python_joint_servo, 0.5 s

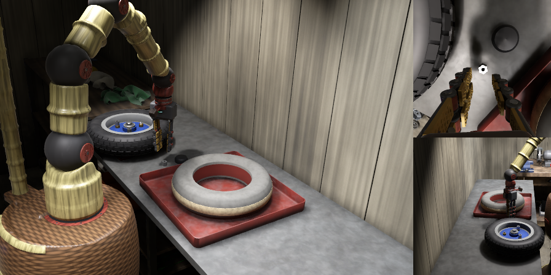R joints -14 8 35 96 1 40 -6, 534 125 89, 0 1 -100, 32 -95 -1, 32. Torso joints 250. Base. Camera -600 -960 849, 72 55 -42, 62 -78 3
arm.servo_j([-0.237, 0.142, 0.614, 1.682, 0.012, 0.698, -0.098])
arm.gripper.move(0.032)
torso.move(0.250)
base.move(0.000, 0.000, 0.000)

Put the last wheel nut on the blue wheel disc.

arm.servo_j([-0.237, 0.180, 0.641, 1.673, 0.011, 0.644, -0.186])
